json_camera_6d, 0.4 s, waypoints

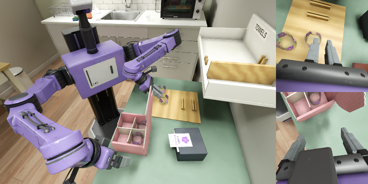R -82 214 467, 34 44 83, 88 16 -45, 94. L 117 11 773, 73 58 36, -18 68 -71, 19. Base. Camera 1418, -6 -73 -68
{"right": {"position": [-0.082, 0.214, 0.467], "rotation": [0.330, -0.885, 0.329, 0.880, 0.162, -0.447], "gripper": 0.094}, "left": {"position": [0.117, 0.011, 0.773], "rotation": [0.655, -0.455, -0.603, -0.184, 0.678, -0.711], "gripper": 0.019}, "base": [0.000, 0.000, 0.000]}

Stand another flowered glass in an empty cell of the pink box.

{"right": {"position": [-0.082, 0.214, 0.468], "rotation": [0.330, -0.885, 0.329, 0.880, 0.162, -0.447], "gripper": 0.094}, "left": {"position": [0.149, 0.033, 0.790], "rotation": [0.655, -0.455, -0.603, -0.184, 0.678, -0.711], "gripper": 0.019}, "base": [0.000, 0.000, 0.000]}
